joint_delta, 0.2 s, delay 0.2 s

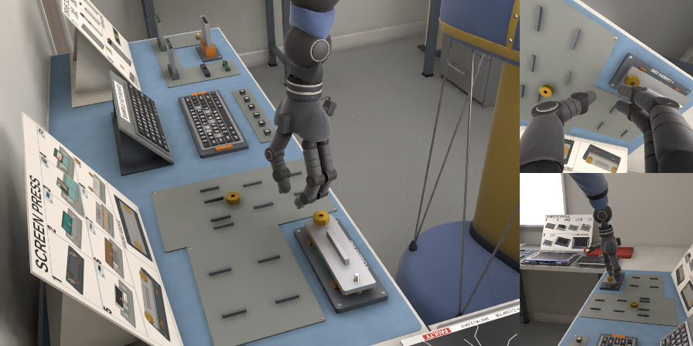R joints 107 10 -117 99 -60 2 78, 774 104 88, 17 8 -98, -19 98 4, 33, tips 0 -28 176, 15 27 178, -15 27 178. Torso joints 687. Camera 1212 802 703, -38 -73 -57, -86 50 -7

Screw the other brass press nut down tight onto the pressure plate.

R540543416555602418102501t500500500i500500500m500500500
